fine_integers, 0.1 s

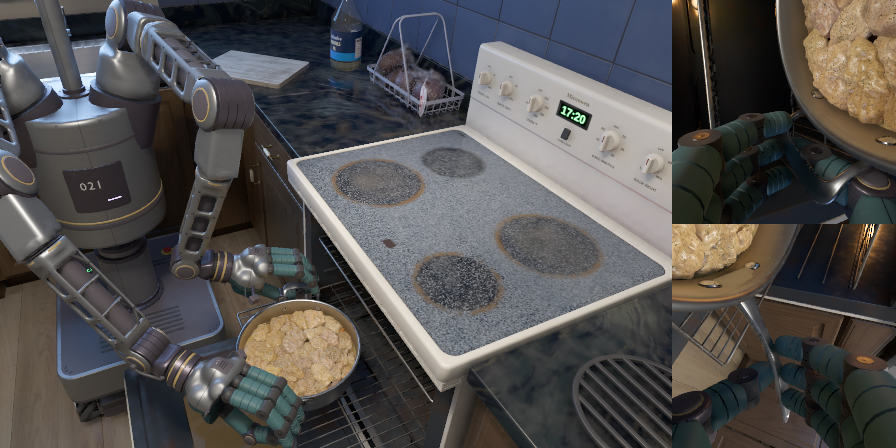R 942 275 304, 68 67 -30, 8 34 94, 6, tips 0 -26 232, 37 2 230, 0 8 233, -37 9 232. L 536 487 298, 21 90 -37, -7 -37 -93, 0, tips 0 16 231, 37 -3 230, 0 -12 233, -37 -2 229. Camera 1507 109 1270, -73 34 -59, 42 91 2
94233,27490,30431,6486,20697,14025,569,0,-2628,23211,3685,165,23016,0,770,23293,-3685,863,23210,53635,48740,29788,-19439,2052,-1632,0,0,1613,23135,3685,-331,23016,0,-1212,23252,-3685,-154,22940

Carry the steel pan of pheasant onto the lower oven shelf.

94228,29383,29792,6615,20712,13910,0,0,-89,22116,3685,93,22996,0,-74,22942,-3685,125,22924,53236,50905,29149,-19702,2089,-1581,0,0,-589,22080,3685,-124,22903,0,-386,22922,-3685,-170,22968
